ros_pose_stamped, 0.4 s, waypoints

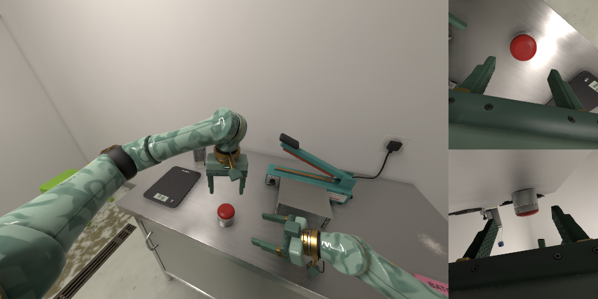R 432 26 57, 15 92 -36, -99 16 0, 82. L 452 150 159, -1 0 -100, -35 94 0, 80. Head 22 32. Camera 144 34 510, 79 32 -53, 37 -93 0
right_pose: {position: {x: 0.4320, y: 0.0256, z: 0.0568}, orientation: {x: -0.536, y: 0.627, z: 0.365, w: 0.432}}
right_gripper: {position: 0.0818}
left_pose: {position: {x: 0.4516, y: 0.1501, z: 0.1590}, orientation: {x: 0.177, y: -0.984, z: -0.001, w: 0.003}}
left_gripper: {position: 0.0800}
head: {pan: 0.384, tilt: 0.557}

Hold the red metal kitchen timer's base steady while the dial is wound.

finished: true
